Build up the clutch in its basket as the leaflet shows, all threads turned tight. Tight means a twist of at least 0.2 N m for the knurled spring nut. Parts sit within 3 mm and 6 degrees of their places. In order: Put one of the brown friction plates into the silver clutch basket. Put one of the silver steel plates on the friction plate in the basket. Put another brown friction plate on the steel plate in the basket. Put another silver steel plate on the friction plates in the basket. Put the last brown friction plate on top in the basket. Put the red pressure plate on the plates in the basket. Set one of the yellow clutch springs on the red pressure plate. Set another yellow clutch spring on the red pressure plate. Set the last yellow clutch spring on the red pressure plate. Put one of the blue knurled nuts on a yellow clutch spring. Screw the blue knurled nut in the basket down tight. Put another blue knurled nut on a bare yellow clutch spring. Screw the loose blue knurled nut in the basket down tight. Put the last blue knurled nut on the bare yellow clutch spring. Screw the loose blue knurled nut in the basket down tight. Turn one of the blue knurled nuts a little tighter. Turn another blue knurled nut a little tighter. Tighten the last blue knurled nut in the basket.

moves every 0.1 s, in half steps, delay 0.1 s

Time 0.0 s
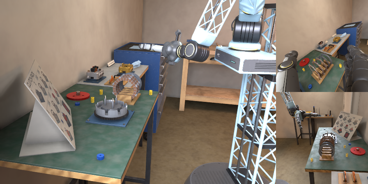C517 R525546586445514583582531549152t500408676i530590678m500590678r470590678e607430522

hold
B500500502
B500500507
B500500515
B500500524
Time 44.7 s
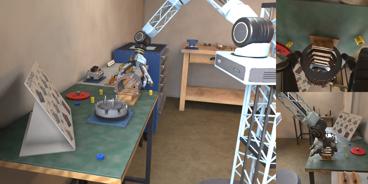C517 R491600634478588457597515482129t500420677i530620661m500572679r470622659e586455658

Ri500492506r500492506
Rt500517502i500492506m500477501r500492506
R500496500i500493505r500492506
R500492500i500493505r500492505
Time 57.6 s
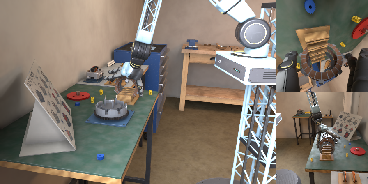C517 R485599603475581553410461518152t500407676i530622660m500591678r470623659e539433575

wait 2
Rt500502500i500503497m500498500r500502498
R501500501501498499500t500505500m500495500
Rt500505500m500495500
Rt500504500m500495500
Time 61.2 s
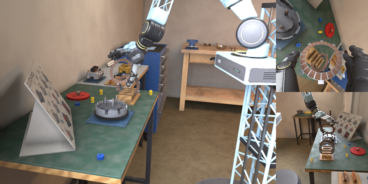C517 R480570575445572542463434566143t500415677i530594676m500581679r470595676e557420588

R481512416459520546500e445562550
R482520415454518545500e436574539
R484528416452518545500
R487536427451518542500
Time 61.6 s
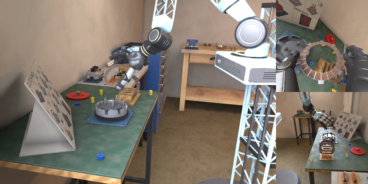C517 R476572558429563531494450586143t500414677i530594676m500581679r470595676e545434597

R488542438453516538500e424596513
R490550448454514534500e429592501
R494556462456514528500
R497556479463512521500
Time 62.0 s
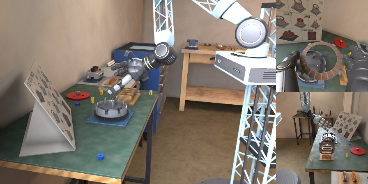C517 R473581546417552522515483597143t500414677i530594676m500581679r470595676e530454600

R500552492475508513500
R501536496488504508500
R501518499
hold
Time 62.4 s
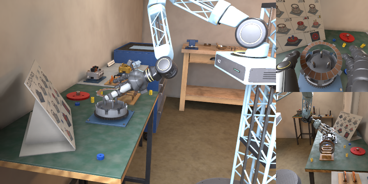C517 R472590543414548519521499598143t500414677i530594676m500581679r470595676e525466603

hold
hold
R501502499
R501506499499500499500
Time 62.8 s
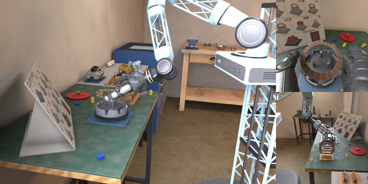C517 R473590544414547519521499598143t500414677i530594676m500581679r470595676e525466603

R500510500
R500512500
R501512501
R503512500499500499500
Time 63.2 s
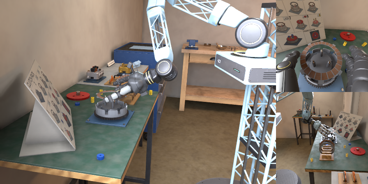C517 R473592544414548518521500598143t500414677i530594676m500581679r470595676e524468603

R501512501
R501512501
R500512500
R500512500
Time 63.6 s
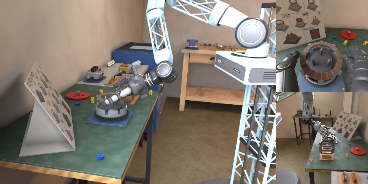C517 R473595544415549518521500598143t500414677i530594676m500581679r470595676e523471603

R500510500
R500510500
R500512500
R500512500
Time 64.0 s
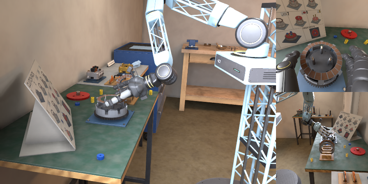C517 R473597544415549518521500598143t500414677i530594676m500581679r470595676e522473603

R501512501
R503512500
R500512500
R500510500
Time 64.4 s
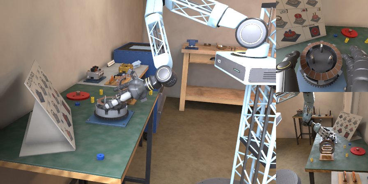C517 R473600544415549518521500598143t500414677i530594676m500581679r470595676e521476603

R500510500
R500512500
R500512500
R500512500
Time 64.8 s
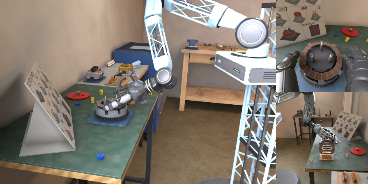C517 R473602544415549518521500598143t500414677i530594676m500581679r470595676e520478603

R501512499
R501512499
R500510500
R500508500
